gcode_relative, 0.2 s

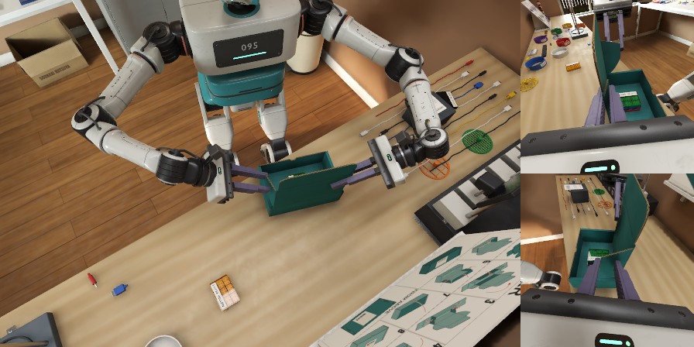R 512 -57 175, 7 80 -60, 99 -12 -4, 31. L 559 133 171, -5 -88 -48, -100 3 4, 10. Base. Camera 844 -153 929, -43 11 -90, 26 97 0

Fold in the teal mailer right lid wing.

T1 G91 G1 X10.9 Y21.6 Z-1.8 A6.0 B-1.3 C-2.8 S25.6
T2 G91 G1 X-1.2 Y-0.5 Z0.0 A0.0 B-0.3 C0.1 S0.3
